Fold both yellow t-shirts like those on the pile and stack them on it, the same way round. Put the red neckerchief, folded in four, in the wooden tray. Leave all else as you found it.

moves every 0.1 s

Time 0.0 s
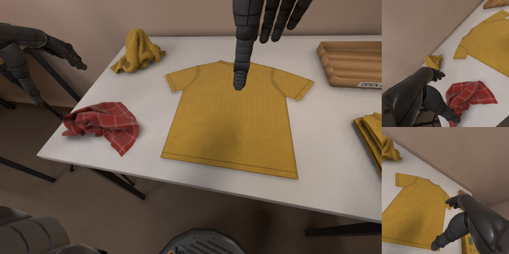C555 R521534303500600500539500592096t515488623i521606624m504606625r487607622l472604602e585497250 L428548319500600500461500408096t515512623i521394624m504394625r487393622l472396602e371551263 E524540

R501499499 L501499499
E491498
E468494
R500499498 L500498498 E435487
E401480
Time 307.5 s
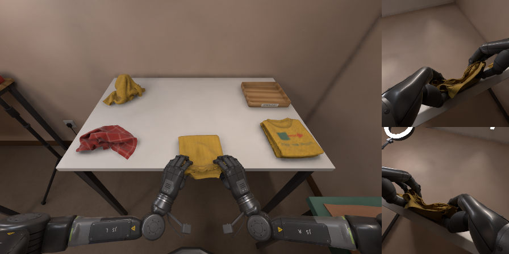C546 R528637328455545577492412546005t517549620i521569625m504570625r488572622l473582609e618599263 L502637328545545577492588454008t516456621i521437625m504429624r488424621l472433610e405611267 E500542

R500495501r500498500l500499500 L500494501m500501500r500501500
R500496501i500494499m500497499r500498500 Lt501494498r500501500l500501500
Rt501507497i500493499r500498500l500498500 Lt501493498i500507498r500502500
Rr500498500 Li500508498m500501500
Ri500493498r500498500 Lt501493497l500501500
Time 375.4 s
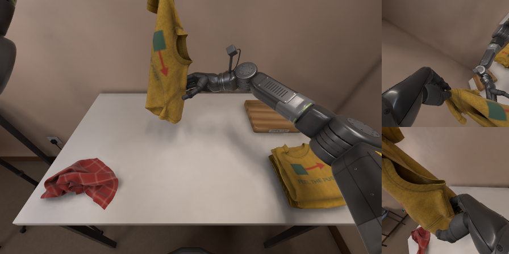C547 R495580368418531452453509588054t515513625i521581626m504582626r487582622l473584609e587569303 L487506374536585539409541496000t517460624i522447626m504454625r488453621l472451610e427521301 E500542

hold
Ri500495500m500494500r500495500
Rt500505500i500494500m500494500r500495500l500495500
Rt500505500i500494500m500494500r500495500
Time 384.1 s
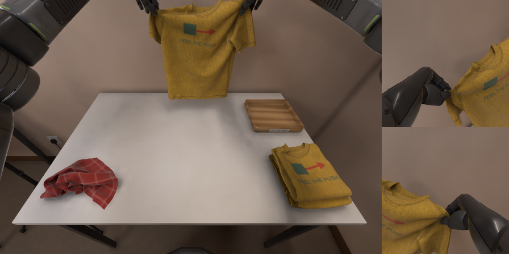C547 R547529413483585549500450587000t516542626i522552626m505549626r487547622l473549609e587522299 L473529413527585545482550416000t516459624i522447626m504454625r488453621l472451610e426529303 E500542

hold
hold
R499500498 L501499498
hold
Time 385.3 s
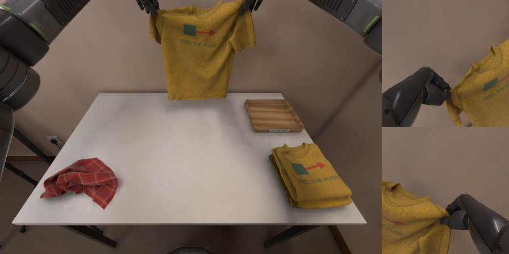C547 R547529413483585549500450587000t516542626i522552626m505549626r487547622l473549609e587522299 L473529413527585545482550416000t516459624i522447626m504454625r488453621l472451610e427529303 E500542

hold
hold
hold
hold
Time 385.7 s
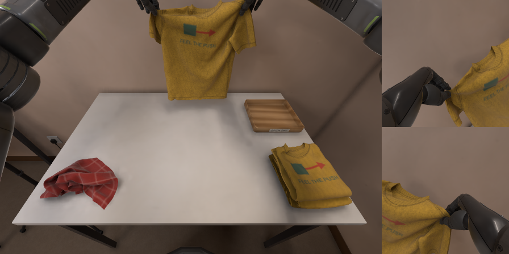C547 R547529413483585549500450587000t516542626i522552626m505549626r487547622l473549609e587522299 L473529413527585545482550416000t516459624i522447626m504454625r488453621l472451610e427529303 E500542

hold
hold
hold
hold
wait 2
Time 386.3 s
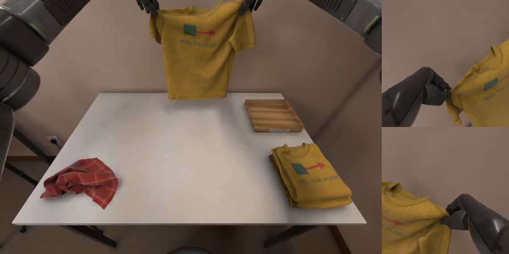C547 R547529413483585549500450587000t516542626i522552626m505549626r487547622l473549609e587522299 L473529413527585545482550416000t516459624i522447626m504454625r488453621l472451610e427529303 E500542

R498513481496500500500e514497493 L498513481495498500500e478499494
R495529464491500500500e528496486 L496529463491496501500e461501485
R495541449490500500500e538499480 L493541448490497502500e448506481
R494546441491500500500e539504479 L494546441491499502500e450512478
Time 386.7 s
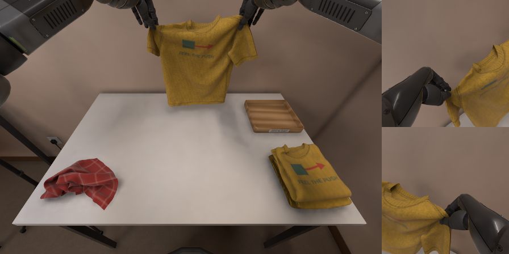C547 R545540401483589542500458591000t516542626i522552626m505549626r487547622l473549609e597521293 L472540401524589538485542411000t516459624i522447626m504454625r488453621l472451610e413530298 E500542

R495552438491500500500e538509479 L493552438491500501500e452516476
R494567437490499500500e534516482 L494566436490500501500e457522476
R494584434489499500500e531523485 L494583433489500502500e460527476
R495593431488500500500e527529487 L496592431488501502500e466532476
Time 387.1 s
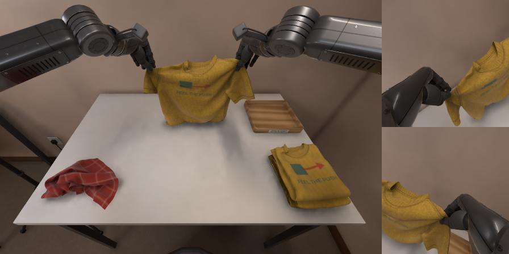C546 R543562380483593532500467594000t516542626i522552626m505549626r487547622l473549609e612527286 L470562379523593529485533407000t516459624i522447626m504454625r488453621l472451610e395539289 E500542

R496593427488500500500e523532489 L497593427488501502500e470533476
R497588423488500500500e520533490 L497588424488500502500e475533477
R497584420488500500500e516534492 L498583421488500502500e481532479
R498576421488500500500e513533493 L499575421488500502500e485530481
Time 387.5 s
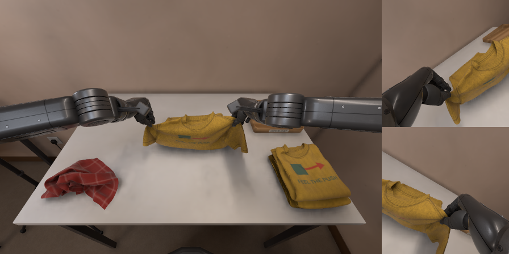C546 R542603346483597516500484599000t516542626i522553626m505549626r487547622l473549609e620540282 L468603345520597512484516403000t516459624i522447626m504454625r488453621l472451610e384552279 E500542

R499565426488500500500e509531494 L501564426489501502500e488526484
R500552435488500500500e507525495 L501551434489501502500e493521488
R501541443488500500500e505520496 L501541443489500502500e496516492
R500529455488499500500e503513497 L500529455489500502500
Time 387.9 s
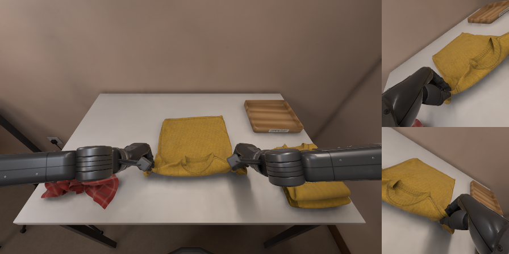C546 R541625318483598501500499600000t516542626i522553626m505549626r487547622l473549609e624551280 L468625318518598498483501401000t516459624i522447626m504454625r488453621l472451610e380561274 E500542

R500522465488499500500e501508499 L500522466488500502500
R500514477489500500500 L500514477488500502500
R500509486490500500500 L501510485489501502500
R500504493493500500500
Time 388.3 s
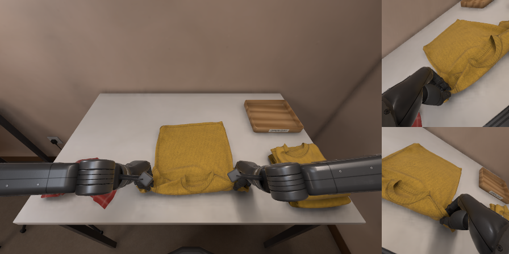C546 R541632308482598487500513599000t516542626i522553626m505549626r487547622l473549609e624553280 L468632307515598484483487402000t516459624i522447626m504454625r488453621l472451610e381563275 E500542

L500501498497500501500
hold
R500499500
hold
hold
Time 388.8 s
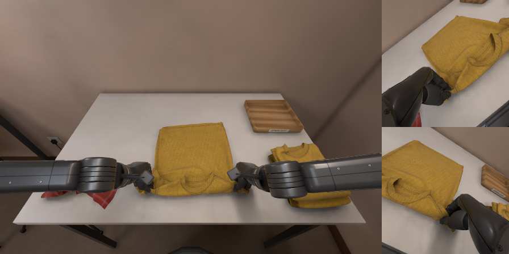C546 R541633306482597483500517598000t516542626i522553626m505549626r487547622l473549609e624553280 L468632306514597480483482403000t516459624i522447626m504454625r488453621l472451610e381563275 E500542

hold
R500500500 L501500501
hold
hold
R500499500
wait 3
R502500499 L499500499
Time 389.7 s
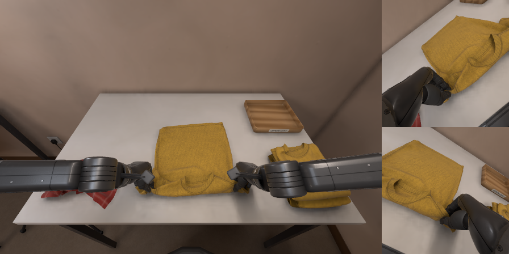C546 R541633307482597483500517598000t516542626i522553626m505549626r487547622l473549609e624553280 L468633307514597480483482403000t516459624i522447626m504454625r488453621l472451610e382563276 E500542

R503501498 L497500498
R503501496 L497501497
R503501496 L497501496
R503501497 L497502496
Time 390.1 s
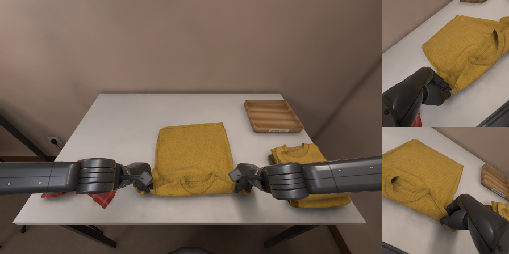C546 R542633306482597483500517598000t516542626i522553626m505549626r487547622l473549609e625554279 L467633306514597480483482403000t516459624i522447626m504454625r488453621l472451610e381563274 E500542

R503501498 L497501497
R501501498
hold
hold
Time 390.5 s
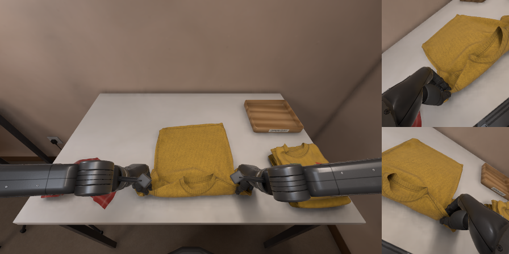C546 R543634305482597483500517598000t516542626i522553626m505549626r487547622l473549609e625554278 L467634305514597480483482403000t516459624i522447626m504454625r488453621l472451610e380563274 E500542

hold
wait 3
R501499499499500500500t505543475i496472486m500487492 L499500499500500499500t505461477i496527486l500499500
R501499497498500501500t503528486i498485493m500497495r499507501l499506501 L499500497499500499500t503475487i498515493m501500497r499493501l499494501
R501499497498499501500t500499497i499505499m499513499r499516501l498516501 L499499496498500499500t500502498i499495499m500487501r499484501l498482501
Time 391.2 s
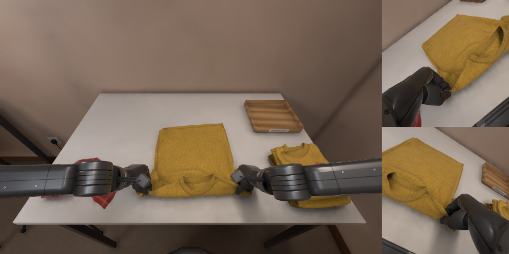C546 R543634305482597481499519598000t516543625i522554627m505551626r487550622l472552610e625554278 L466634304515597479483482403000t516458624i523446627m504452625r487450622l471448610e380564273 E500542

R501499496498499501500t499480499i499517499m499519500r500524500l499522500 L500498496497500499500t499519500i499483499m500478501r500480500l500475500
R501499497498500501500t499475499i498519499m499516499r500520500 L500499497497499499500t499524501i499481499m500475500r500481500l501481499
R501498497498500502500t500477500i499517499m500514500r501511499l501508499 L499499497498499499500t499521501i499483499r501488499
R501498497498500502500t500491500i500507500m500507500r501504499l501506499 L499499497498500499500t500508500i499493499m500493499r500493500l501496499
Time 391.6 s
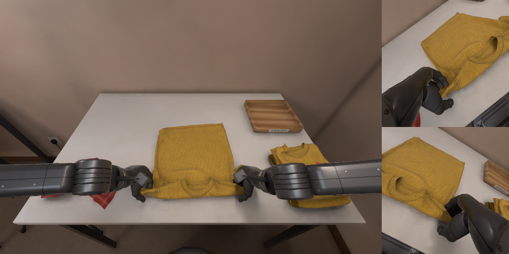C546 R544634303480596479499521598034t515521624i521572625m504569625r487572622l471571610e626554276 L466634303516596476484479404036t515478624i521428625m504428625r487429622l472427610e379563272 E500542

R501499497498500501500t500499500i500501500 L499499497498500499500t500501500i500499500m500499500
R501499497498499501500r500501500 L499499497498500499500r500499500
R500499497498499501500i500499500 L499499497497500499500
R501499497498500502500 L500499497497500499500
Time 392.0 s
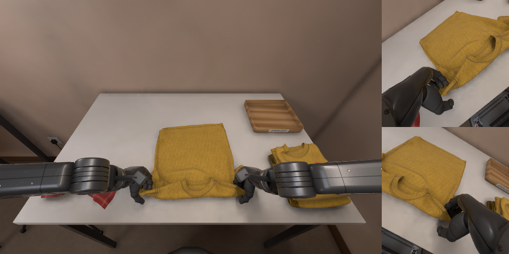C546 R544634302479595476497524597038t515520624i521573625m504573625r487573622l472575609e627553275 L466634302518594472483475405038t515479624i521427625m504427625r487427622l472424609e379563271 E500542

R501499497498500502500 L500499497498499499500
R501499497498500501500 L500499496498499499500
R500499496498499501500 L499499497498500499500
L499499498
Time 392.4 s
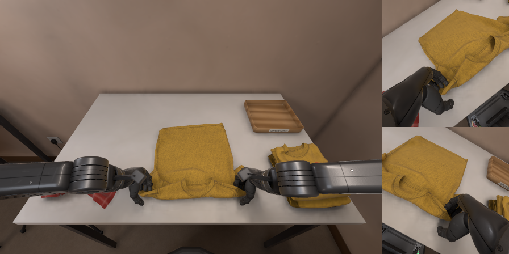C546 R544633301477594473496527596038t515520624i521573625m504573625r487573622l472575609e628553274 L466633301519593470484473405038t515479624i521427625m504427625r487427622l472424609e378562271 E500542

hold
hold
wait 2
R501497496498500500500 L499497496498500500500
R502494492496499501500 L498493492496500499500
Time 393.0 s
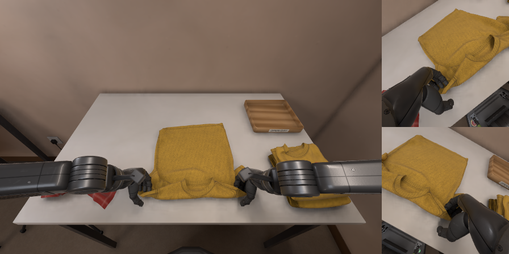C546 R544633300477593471496529596038t515520624i521573625m504573625r487573622l472575609e629553273 L466633300520593468483471406038t515479624i521427625m504427625r487427622l472424609e378562270 E500542

R503489489495497502500 L497489489495501498500
R503485488494496503500e507487488 L497485488494501498500
R502479492494495503500 L499479492493502498500
R499475498495495503500 L501475498494502497500
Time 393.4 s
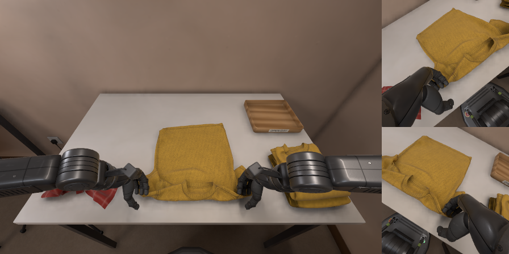C546 R545626296475589463489536593038t515520624i521573625m504573625r487573622l472575609e631549269 L465626296522589460481464409038t515479624i521427625m504427625r487427622l472424609e376559267 E500542

R495472505497495503500 L505472505497502497500
R491471509498495503500 L508472509498502497500e502486506
R490478512499495503500 L510478512499503497500
R490488514499495503500 L511488513
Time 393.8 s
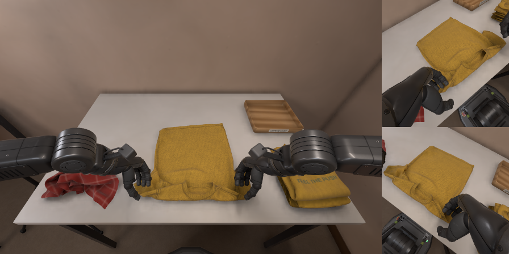C546 R542617299474587459482538591038t515520624i521573625m504573625r487573622l472575609e630544269 L468617300524587457476463410038t515479624i521427625m504427625r487427622l472424609e377554269 E500542

R489496514499496502500 L513495514499502498500
R489498515499496501500 L514498515
R489499516499497501500 L515500517499502499500
R489500518500497502500 L517500518
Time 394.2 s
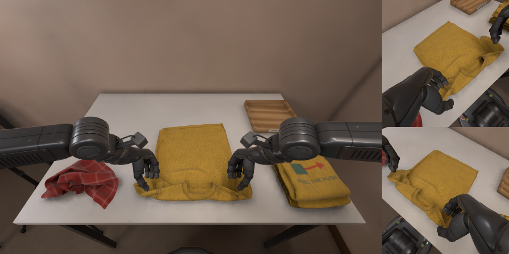C546 R537616306475586456476539589038t515520624i521573625m504573625r487573622l472575609e626542275 L474616306524586455474462412038t515479624i521427625m504427625r487427622l472424609e381554276 E500542

R489500519500497502500 L519499519500502499500
R489499521500497501500 L520499520
R487499522499497501500e484497519 L521499522499502498500
R487499523499497501500e484496518 L521499523
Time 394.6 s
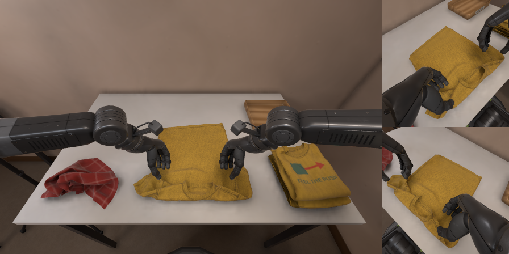C546 R532616314475585454471539587038t515520624i521573625m504573625r487573622l472575609e621542282 L482616314525585454471461413038t515479624i521427625m504427625r487427622l472424609e388555285 E500542

R488499522 L520499522499501499500
R489499520500498501500 L519499519500501499500
R492499515 L516500514
R494499510 L511499510
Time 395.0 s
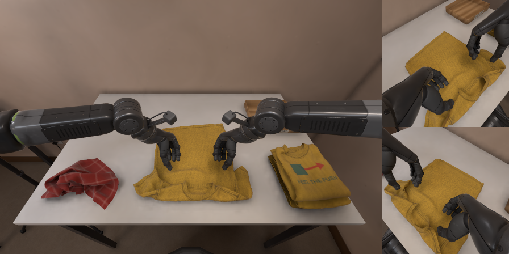C546 R528617322476585453469539586038t515520624i521573625m504573625r487573622l472575609e615542287 L489616322525585453469461413038t515479624i521427625m504427625r487427622l472424609e396556292 E500542

R497499505 L505499506
R499499501
L500499499
hold
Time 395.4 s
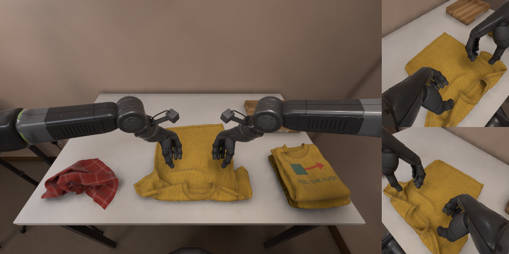C546 R528617323476585453469539587038t515520624i521573625m504573625r487573622l472575609e614543288 L490617323525585453469461413038t515479624i521427625m504427625r487427622l472424609e398556293 E500542

R500499499500499500500
hold
hold
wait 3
L499498499
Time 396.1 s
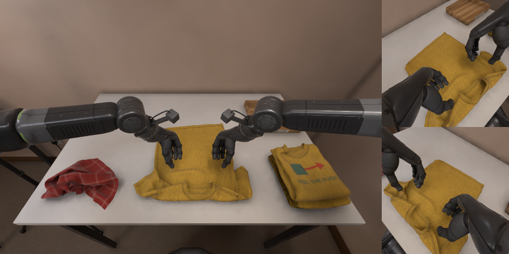C546 R528617323476585453468539586038t515520624i521573625m504573625r487573622l472575609e614543288 L490617323525585453469461413038t515479624i521427625m504427625r487427622l472424609e398556293 E500542

hold
hold
hold
R498501499 L502502499
R495504499 L505505499
